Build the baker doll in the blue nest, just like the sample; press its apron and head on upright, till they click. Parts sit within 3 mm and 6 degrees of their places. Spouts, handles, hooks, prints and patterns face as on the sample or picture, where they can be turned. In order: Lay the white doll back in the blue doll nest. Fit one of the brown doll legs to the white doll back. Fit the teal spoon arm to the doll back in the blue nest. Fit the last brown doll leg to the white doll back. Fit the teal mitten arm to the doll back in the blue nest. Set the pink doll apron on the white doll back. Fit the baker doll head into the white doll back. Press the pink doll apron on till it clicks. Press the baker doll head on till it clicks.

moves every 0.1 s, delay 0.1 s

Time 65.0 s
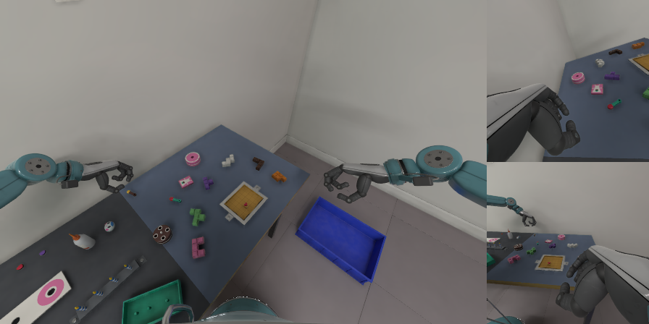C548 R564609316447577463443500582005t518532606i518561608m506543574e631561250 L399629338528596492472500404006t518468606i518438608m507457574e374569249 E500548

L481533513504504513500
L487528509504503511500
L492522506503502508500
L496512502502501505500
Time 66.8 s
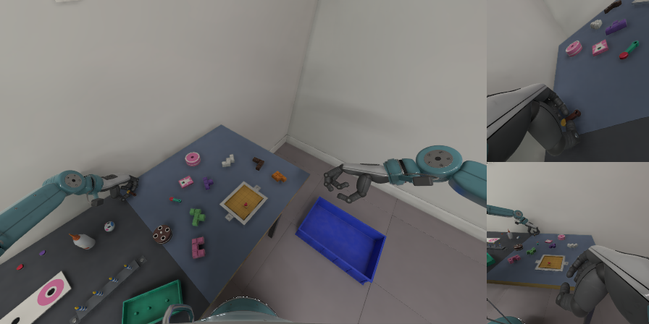C548 R564609316447577463443500582005t518532606i518561608m506543574e631561250 L390653344505600498466500406006t518468606i518438608m507457574e383581256 E500548

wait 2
Lt500495500i501505500
L500501500
Li501505500
Li501505500
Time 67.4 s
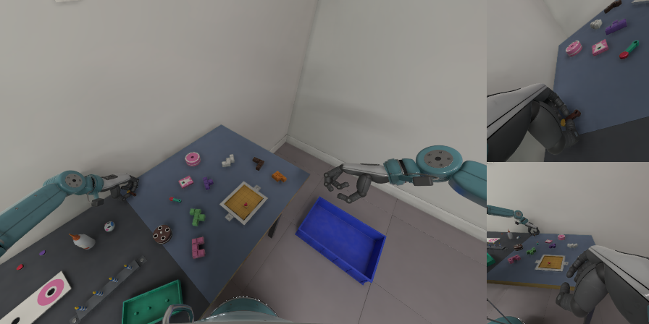C548 R564609316447577463443500582005t518532606i518561608m506543574e631561250 L390653344505600498466500406001t518465606i519441608m507457574e383581256 E500548

Lt500503499i500501499
Lt500502499i500501499m500500498
Lt500500499i500502499m500500497
hold
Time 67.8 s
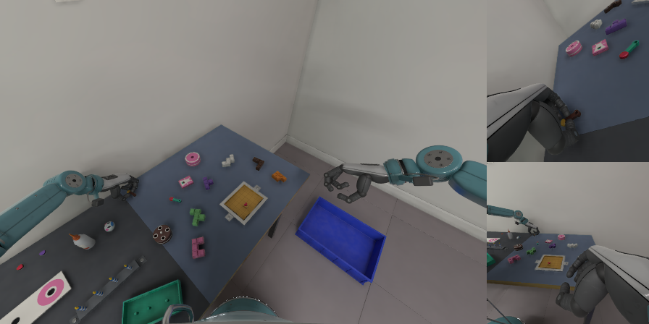C548 R564609316447577463443500582005t518532606i518561608m506543574e631561250 L390653344505600498466500406001t518466606i519443607m507456573e383581256 E500548

Lm500500497
Lt500498500
hold
R502501498500498500500 L500495500500499499500
